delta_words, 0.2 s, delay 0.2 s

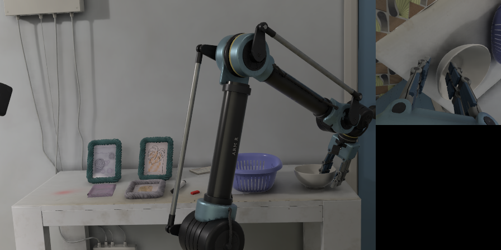R 482 469 1678, -26 91 31, -58 -41 71, 44. Camera 518, -1 15 99, 100 5 0

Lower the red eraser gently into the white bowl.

R right 3 up 38 near 12 close 1
